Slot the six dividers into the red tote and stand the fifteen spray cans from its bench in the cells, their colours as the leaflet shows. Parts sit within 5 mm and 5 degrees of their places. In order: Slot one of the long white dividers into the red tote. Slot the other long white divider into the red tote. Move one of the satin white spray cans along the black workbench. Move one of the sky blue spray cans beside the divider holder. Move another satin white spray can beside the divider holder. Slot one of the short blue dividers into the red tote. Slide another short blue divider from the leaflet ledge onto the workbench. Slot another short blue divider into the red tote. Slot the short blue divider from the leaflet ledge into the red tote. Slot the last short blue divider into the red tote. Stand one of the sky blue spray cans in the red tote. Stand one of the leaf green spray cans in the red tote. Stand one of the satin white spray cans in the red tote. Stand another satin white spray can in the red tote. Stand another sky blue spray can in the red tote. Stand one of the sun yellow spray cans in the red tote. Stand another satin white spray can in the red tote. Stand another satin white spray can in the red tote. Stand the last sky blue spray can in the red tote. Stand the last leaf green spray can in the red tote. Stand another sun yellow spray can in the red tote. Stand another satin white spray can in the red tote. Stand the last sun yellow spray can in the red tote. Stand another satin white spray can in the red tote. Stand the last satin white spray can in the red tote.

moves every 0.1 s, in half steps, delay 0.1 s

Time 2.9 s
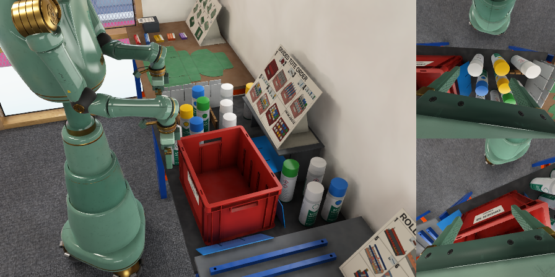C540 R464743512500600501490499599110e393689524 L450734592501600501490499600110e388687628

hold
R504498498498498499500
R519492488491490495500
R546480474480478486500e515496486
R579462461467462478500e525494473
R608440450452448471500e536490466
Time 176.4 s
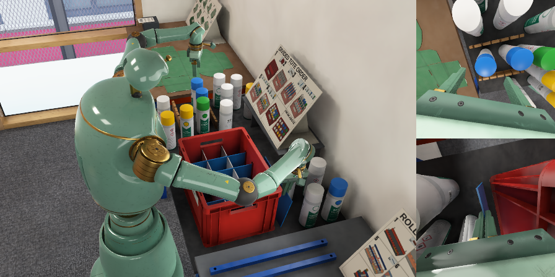C540 R575786504483598495406482472002e529735459 L487755687502600500483501401086e419701661

R499454497500500496500
R497422501503500490500
R496404502505500484500
R498394503506500482500
R499394502505500484500
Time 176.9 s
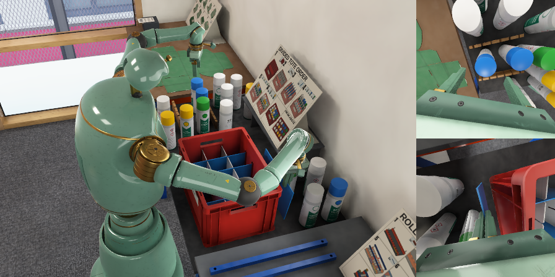C540 R575769504492600497404492472002e531725452 L487755687502600500483501401086e419701661

R499392502503500488500
R497392501502500492500
R498392499
R498394499
R491406504500490500500e496420507
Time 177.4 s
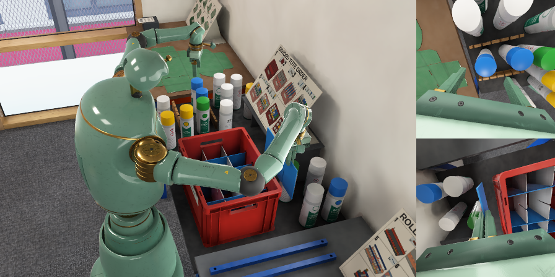C540 R575743504501600499404500472002e532710450 L487755687502600500483501401086e419701661

R481424505500480500500e491426499
R472450504500472500500e491450492
R467472504500466500500e493474489
R466486506500464500500e496488491
R465492507501464503500e494490487
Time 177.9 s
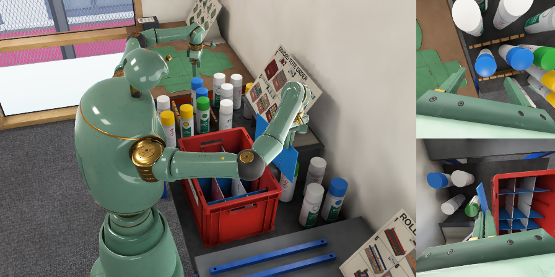C540 R569725505501600499413500450002e529694449 L487755687502600500483501401086e419701661

R465496507501464503500e494490487
R466496506500462500500e495494488
R465496505500462500500e495496488
R464498506500464500500e496494491
R465498507500464500500e496496491
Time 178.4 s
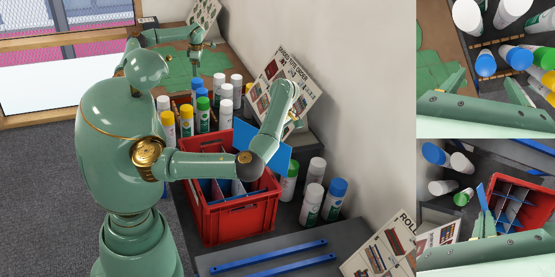C540 R559725507501600499436500423002e528693446 L487755687502600500483501401086e419701661

R466498506499464502500
R466498506499464502500
R466498506500464500500e497496494
R466500506502464501500e497496494
R465498505500464500500e497496494
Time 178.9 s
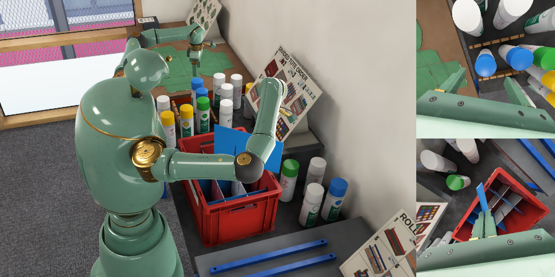C540 R551725509501600499462499407002e528692444 L487755687502600500483501401086e418702661

R465500505500464500500e497496494
R466498506500464500500e496490495
R466498506499466502500e498494499
R468498507499468502500
R476500505502476501500
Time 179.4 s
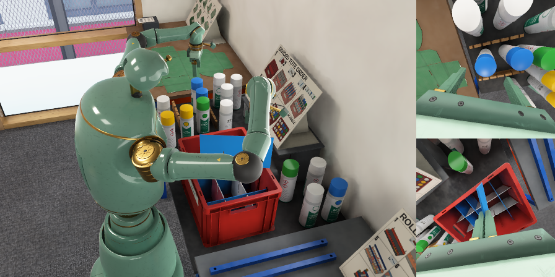C540 R541724511501600499498499400002e527691443 L487755687502600500483501401086e419702661

R485500502502484501500
hold
R497502501
hold
hold
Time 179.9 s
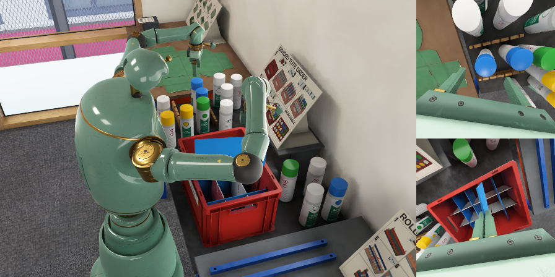C540 R539725511501600500509500400002e527692443 L487755687502600500483501401086e419702661

hold
R498510499499498502500 L500522500
R499522502 L500548500
R500526504499496502500 L500568500499500502500e506510501
R497524505500494500500 L500572500499500502500
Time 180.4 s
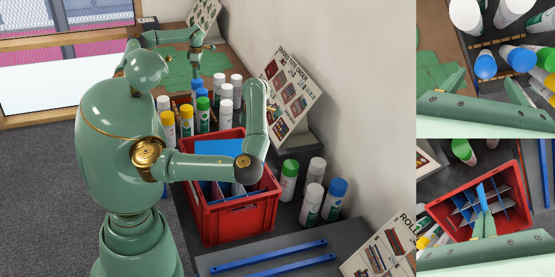C540 R539728512500600499510499400002e528695443 L487762687501600500483500401086e419703661

R497520505500490500500 L500558500
R498518508500486500500 L498540499500500500460
R498518511500484500500 L500520500500500500460
R497518510500482500500 L500508500500500500460
R498516508500484500500 L499502502501500498490
